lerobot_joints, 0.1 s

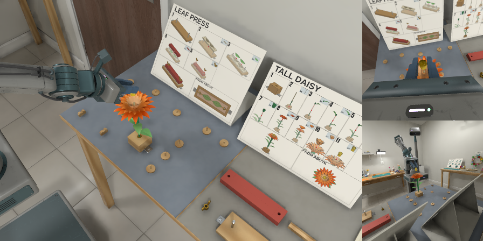R joints 111 24 91 131 13 1 136, 521 -181 1092, 80 0 -60, 0 -100 0, 20. Torso joints 509. Camera 174 -798 1793, 41 47 -78, 76 -65 0
{"j1.pos": 110.6, "j2.pos": 24.2, "j3.pos": 90.7, "j4.pos": 130.7, "j5.pos": 13.2, "j6.pos": 0.8, "j7.pos": 135.8, "grip.pos": 18, "t1.pos": 509.3}

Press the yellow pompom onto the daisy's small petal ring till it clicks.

{"j1.pos": 109.1, "j2.pos": 24.8, "j3.pos": 89.1, "j4.pos": 131.2, "j5.pos": 13.0, "j6.pos": -0.4, "j7.pos": 135.5, "grip.pos": 10, "t1.pos": 509.2}
